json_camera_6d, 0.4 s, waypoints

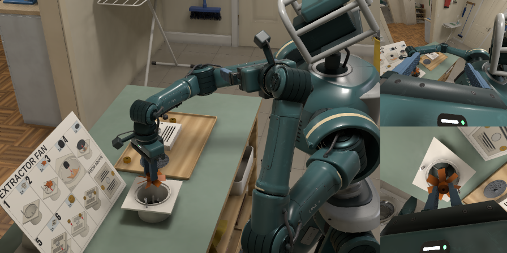R -115 137 1579, 5 84 53, -57 -41 71, 25. L 132 -128 1193, -27 -25 93, 96 -19 22, 110. Base. Camera 1091, -5 -85 -53
{"right": {"position": [-0.115, 0.137, 1.579], "rotation": [-0.819, 0.342, -0.461, -0.571, -0.413, 0.710], "gripper": 0.025}, "left": {"position": [0.132, -0.128, 1.193], "rotation": [-0.126, -0.950, -0.287, 0.956, -0.193, 0.221], "gripper": 0.110}, "base": [0.000, 0.000, 0.000]}

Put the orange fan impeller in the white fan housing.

{"right": {"position": [-0.113, 0.164, 1.594], "rotation": [-0.819, 0.342, -0.460, -0.571, -0.413, 0.710], "gripper": 0.000}, "left": {"position": [0.132, -0.128, 1.193], "rotation": [-0.125, -0.950, -0.287, 0.956, -0.193, 0.221], "gripper": 0.110}, "base": [0.000, 0.000, 0.000]}
